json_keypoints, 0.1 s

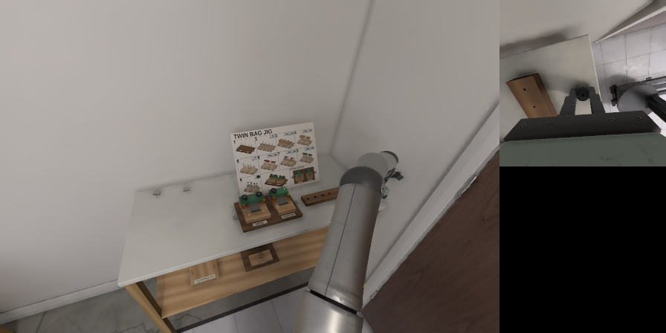R 452 -562 19, 0 0 -100, -99 15 0, 23. Base. Camera 16 123 678, 77 -25 -59, -31 -95 0
{"arm": {"points": [452.3, -561.8, 138.9, 473.5, -565.1, 18.8, 430.6, -558.5, 18.9]}, "base": [0.0, 0.0, 0.000]}

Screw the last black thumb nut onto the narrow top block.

{"arm": {"points": [457.0, -550.6, 170.9, 473.6, -552.2, 50.8, 439.8, -549.1, 50.9]}}
